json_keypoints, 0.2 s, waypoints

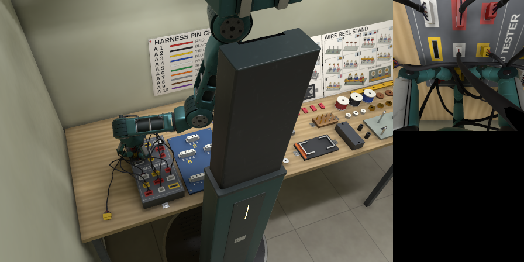R 239 273 831, 0 -1 -100, -85 53 -1, 27, tips 0 -21 136, 19 11 136, -19 11 137. Base. Camera -630 386 1924, 61 -26 -75, -38 -93 2
{"arm": {"points": [238.2, 273.7, 951.3, 258.5, 260.6, 831.5, 218.8, 285.3, 831.2], "thumb": [0.0, -21.2, 136.0], "index": [18.6, 10.8, 136.4], "middle": [-19.3, 11.1, 136.6]}, "base": [0.0, 0.0, 0.000]}

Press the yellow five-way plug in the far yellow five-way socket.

{"arm": {"points": [238.2, 273.7, 949.7, 258.7, 260.7, 829.8, 218.6, 285.7, 829.5], "thumb": [0.0, -21.8, 136.3], "index": [19.2, 11.6, 136.7], "middle": [-19.8, 10.9, 136.8]}}
